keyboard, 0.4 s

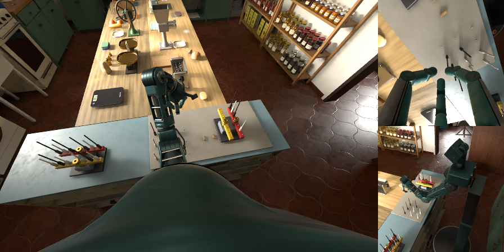R -59 543 446, 2 100 6, -77 5 -63, 20, tips 0 -18 152, 16 9 153, -15 9 153. Base. Camera 774, 0 85 53, 100 0 0

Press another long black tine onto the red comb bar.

> a26 f71 s6 k2 e1 j1 x1
